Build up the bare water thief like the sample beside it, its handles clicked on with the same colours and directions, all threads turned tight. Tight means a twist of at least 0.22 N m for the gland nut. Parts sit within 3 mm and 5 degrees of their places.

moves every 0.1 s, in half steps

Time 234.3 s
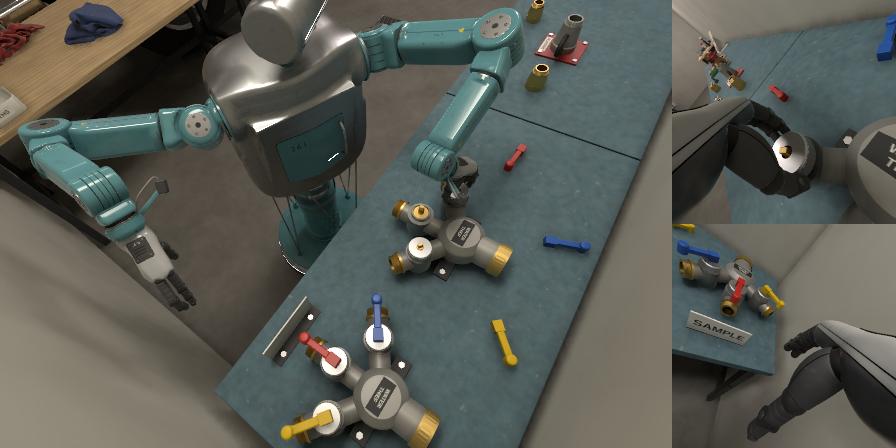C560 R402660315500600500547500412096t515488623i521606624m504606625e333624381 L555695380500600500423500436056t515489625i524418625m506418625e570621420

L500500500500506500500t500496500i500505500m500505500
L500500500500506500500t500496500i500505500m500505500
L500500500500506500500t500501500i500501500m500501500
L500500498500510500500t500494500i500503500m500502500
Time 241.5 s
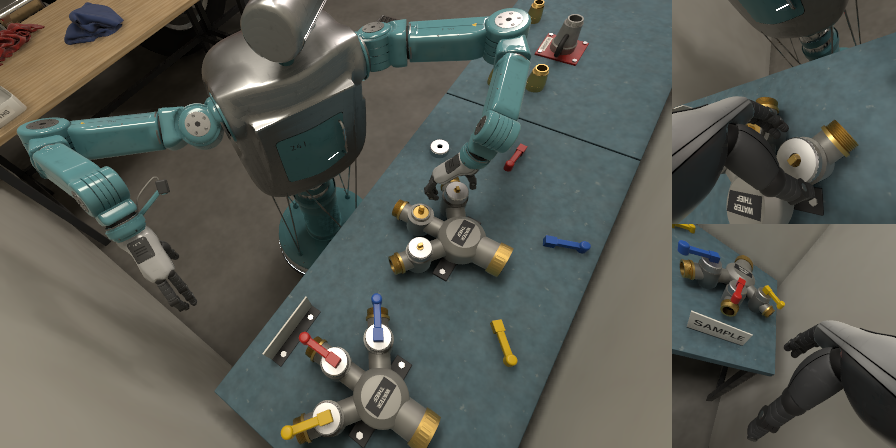C560 R402660315500600500547500412096t515488623i521606624m504606625e334624381 L553694380525597500597475499076t515499624i524408626m507407625e583635443

L513514501501500539500
L508514500501500539500
L506514499499500533500
L502510500498500519500
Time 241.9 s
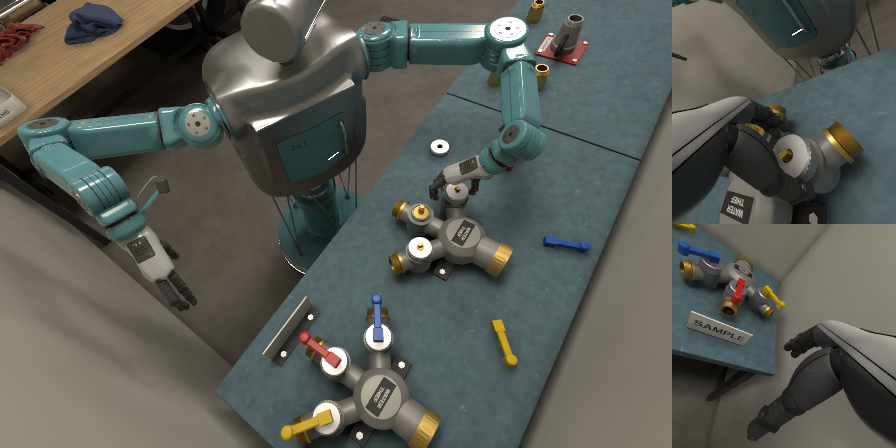C560 R402660315500600500547500412096t515488623i521606624m504606625e334624381 L554697379500600500600500499076t515499624i524408626m507407625e584641445

hold
hold
hold
L500498500502486500500t500499500m500501500
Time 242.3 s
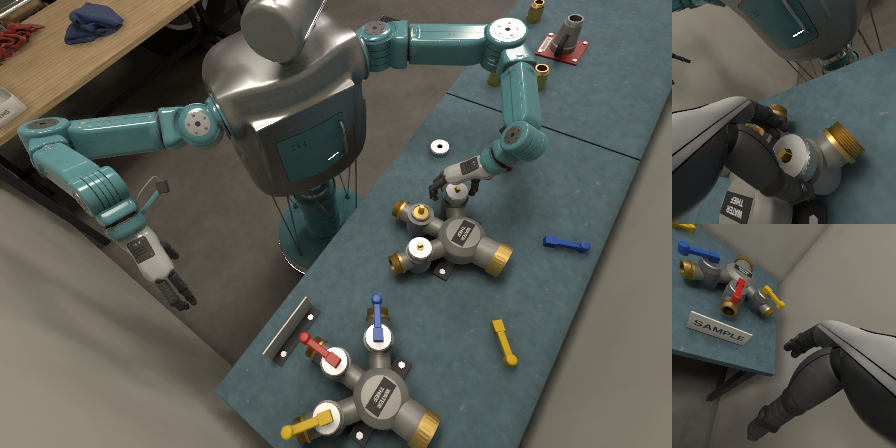C560 R402660315500600500547500412096t515488623i521606624m504606625e334624381 L553697380499600500600501500076t515499624i524408626m507407625e584642445

L500496500502472500500t500495500i500504500m500505500
L502494500500464500500
L502496500500464500500t500496500i500504500m500505500
L500496500500466500500t500497500i500499500m500501500e504494528
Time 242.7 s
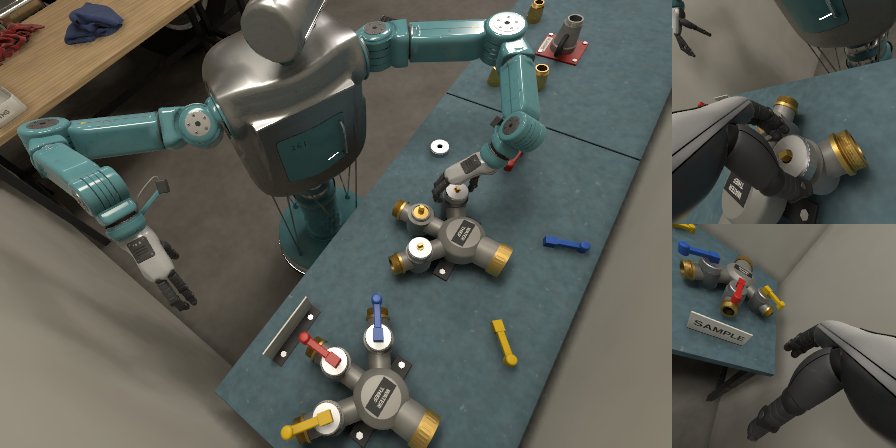C560 R402660315500600500547500412096t515488623i521606624m504606625e334624381 L554696380499600500598501522069t515495624i524412626m507412625e585642451

L500496498500460500500t500492500i500502500m500502499
L500496498500436500500t501486500i500505500m500504499
L500498500500412500500t502483499i499507500m500506499
L498498502500404502500t502500500i500500499m500499501e497490568
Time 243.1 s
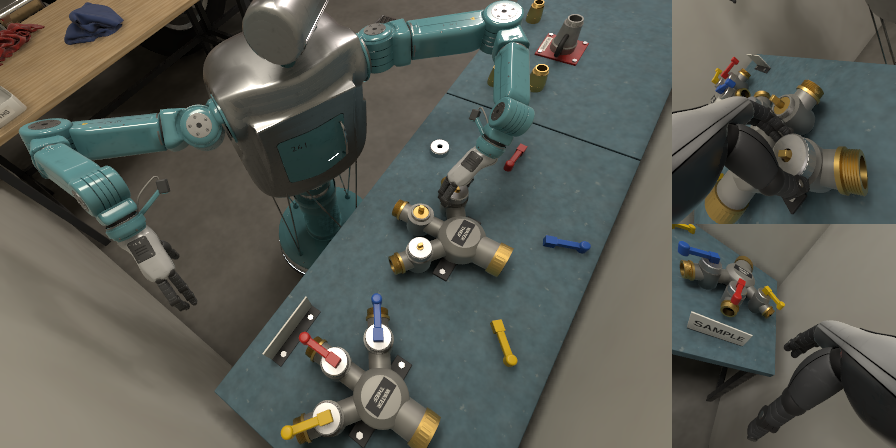C560 R402660315500600500547500412096t515488623i521606624m504606625e334624381 L554696380500600501573500569058t514490624i523417625m507417624e585641462

L498498498500406502500t502503500i500497500
L497498497500410500500t502504500
L500500500500412500500t502502500
L500500500500414500500t501500500
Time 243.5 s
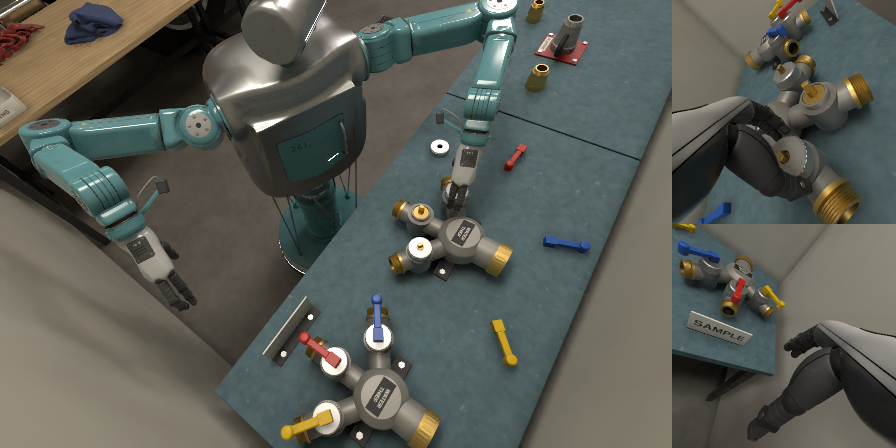C560 R402660315500600500547500412096t515488623i521606624m504606625e334624381 L554696379499600501525499597066t515494624i524413625m507413626e584640470

L502500500500410500500
L502498498500406500500t499499500
L504498499500402500500
L504500499500396500500
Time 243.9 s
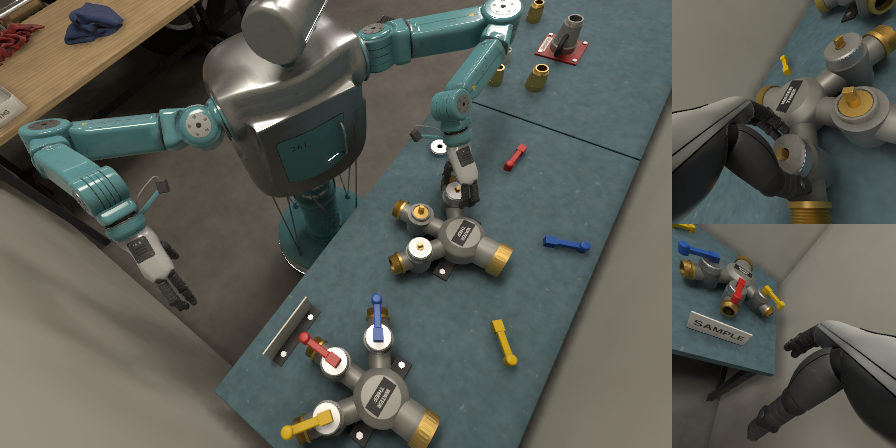C560 R402660315500600500547500412096t515488623i521606624m504606625e334624381 L555695380499600501451499587065t515493624i524413625m507413626e585639463

L502500500500392500500
L500500500502392500500e485486380
L500500502502392500500
L500500502502392500500e467468393
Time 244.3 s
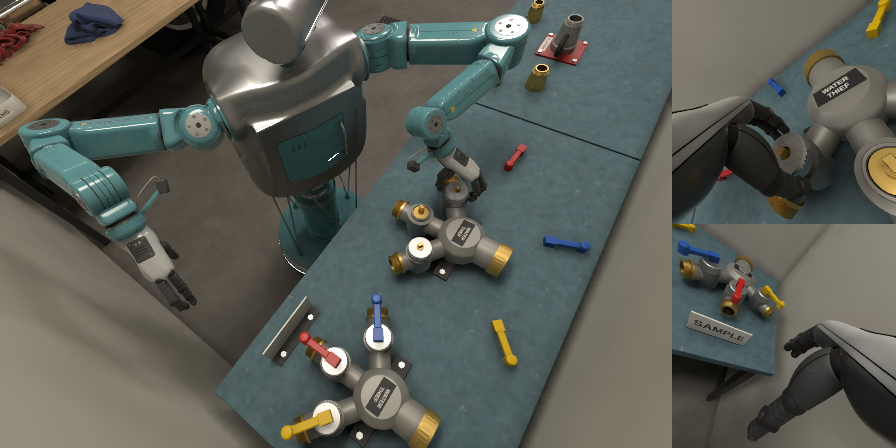C560 R402660315500600500547500412096t515488623i521606624m504606625e334624381 L555695380498600499407499537065t515493624i524413625m507413626e583638441

L498502502504392499500e457442399
L498500502504392499500e449426413
L498500502502392500500e447426430
L500498502502394500500e453444445
